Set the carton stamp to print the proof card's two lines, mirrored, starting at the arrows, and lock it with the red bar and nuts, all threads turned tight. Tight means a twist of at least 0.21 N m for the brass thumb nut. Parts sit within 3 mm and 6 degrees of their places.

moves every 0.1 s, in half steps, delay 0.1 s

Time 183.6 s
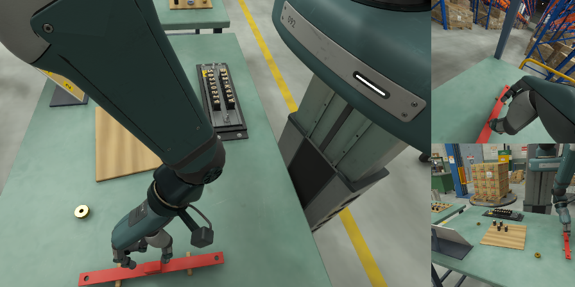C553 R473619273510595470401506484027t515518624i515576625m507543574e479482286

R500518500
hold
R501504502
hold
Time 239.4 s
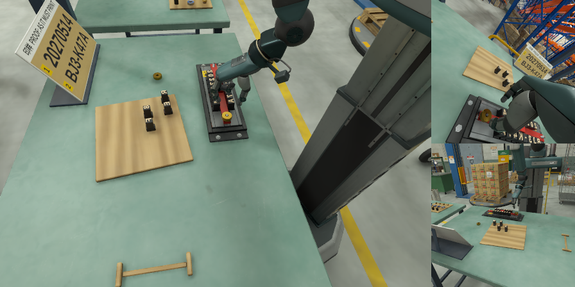C553 R512612372500600500401500515026t515519624i515575625m507544574e517475375

B459500497
B453501495
B456501496
B466501498
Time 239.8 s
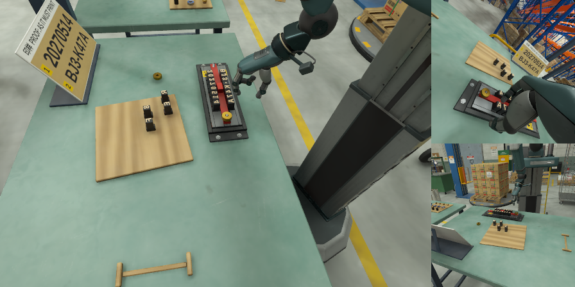C553 R528612381500600500401500515026t515519624i515575625m507544574e530475382

B483500500
hold
hold
hold
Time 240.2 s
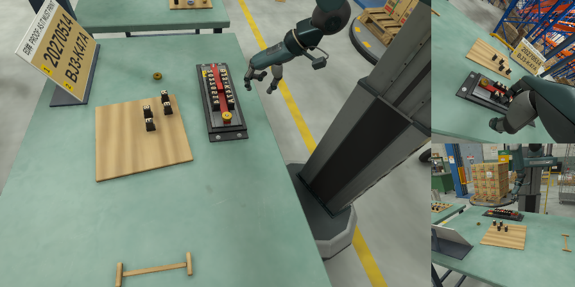C553 R534612384500600500401500516026t515519624i515575625m507544574e538475387

hold
hold
hold
R498500501
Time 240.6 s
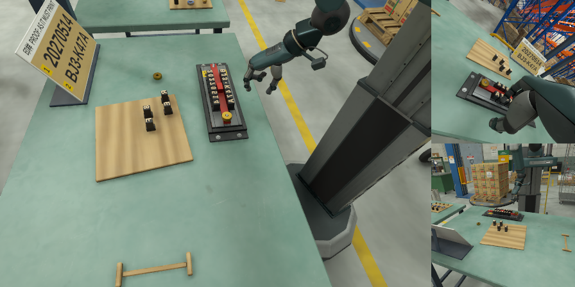C553 R534612384500600500401500515026t515519624i515575625m507544574e538475387

hold
hold
R478500511500502500500
R451500524500506500500
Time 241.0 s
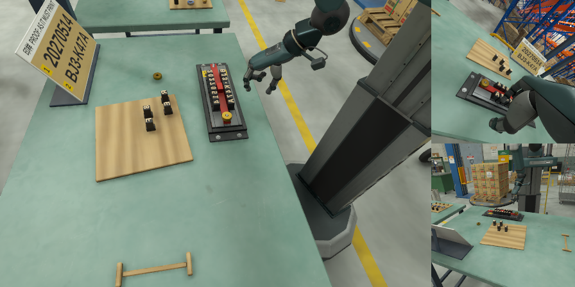C553 R533612384500600500401500515026t515519624i515575625m507544574e538475387

R423500540500508500500
R401498551500508500500
R390498557500508500500
R387498560500508500500
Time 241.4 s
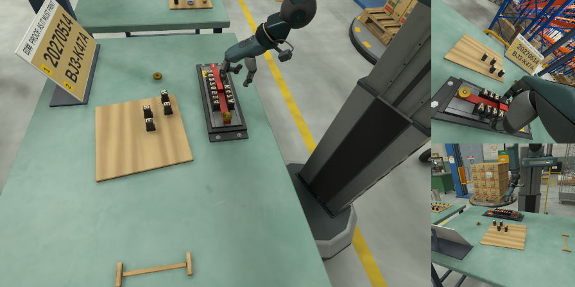C553 R515612393500600500402500521026t515519624i515575625m507544574e540472391

R385498561500508500500
R385498561501506502500
R387498558501506502500
R388498558500506500500
